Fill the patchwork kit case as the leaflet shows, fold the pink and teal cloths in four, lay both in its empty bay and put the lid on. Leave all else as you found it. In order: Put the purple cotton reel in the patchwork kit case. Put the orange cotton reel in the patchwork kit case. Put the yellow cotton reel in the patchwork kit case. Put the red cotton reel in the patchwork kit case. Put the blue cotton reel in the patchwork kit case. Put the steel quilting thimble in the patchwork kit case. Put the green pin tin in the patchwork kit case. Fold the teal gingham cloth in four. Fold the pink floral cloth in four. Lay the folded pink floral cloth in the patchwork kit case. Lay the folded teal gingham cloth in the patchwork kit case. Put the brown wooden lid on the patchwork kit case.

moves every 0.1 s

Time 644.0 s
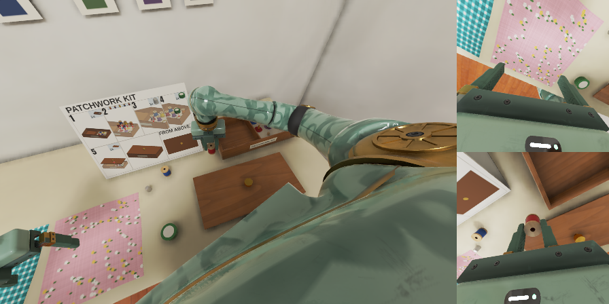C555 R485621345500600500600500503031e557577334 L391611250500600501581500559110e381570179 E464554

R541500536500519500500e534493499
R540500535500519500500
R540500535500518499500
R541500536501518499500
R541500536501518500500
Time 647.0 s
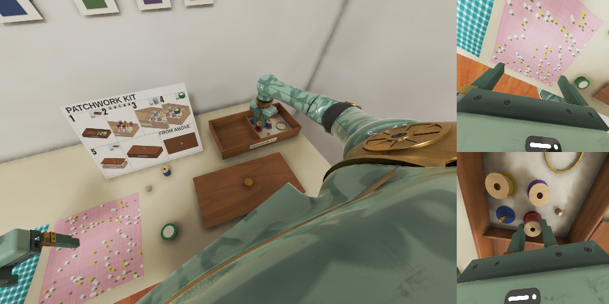C555 R535638390500600500571500429031e575573331 L391611250500600501581500559110e381570179 E464554

hold
R500501500
hold
R500500500
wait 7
R500500500500500500510
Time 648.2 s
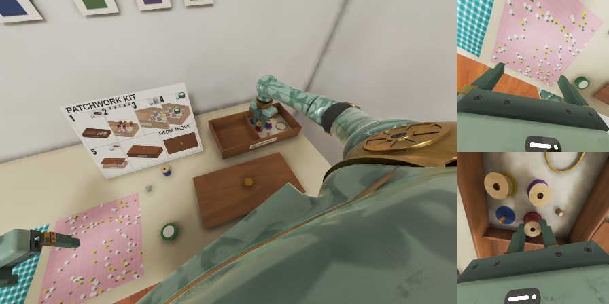C555 R535638390500600500571500429033e575573331 L391611250500600501581500559110e381570179 E464554

R500500500500500500507
hold
R500496500
R501490499
R500480499
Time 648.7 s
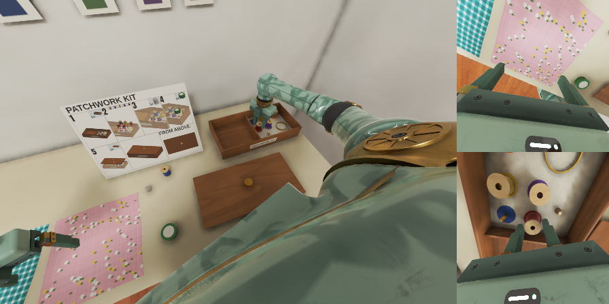C555 R535634390500600500571500429038e576571331 L391611250500600500581500559110e381570179 E464554

R498470498
R493469496500498500500
R486475491500494500500
R475486484499490500500
R464494478499486500500
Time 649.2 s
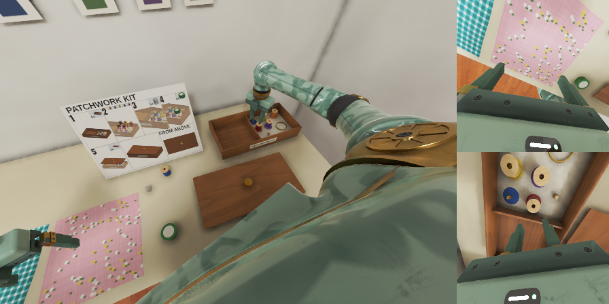C555 R527624385500600500578500437038e577568333 L391611250500600500581500559110e381570179 E464554

R456499473499483501500
R453501471500482501500
R453501471500482500500
R453501471500482500500
R452501470500481500500
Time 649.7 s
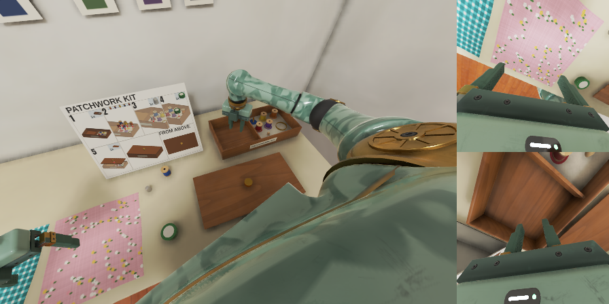C555 R500624369500600500595500469038e564574335 L391611250500600500581500559110e381570179 E464554

R452501470500481500500e468513501
R453501470499482500500e466513500
R453501471499482501500e465510499
R454501471500482501500e463508498
R454500471500482500500e461507496
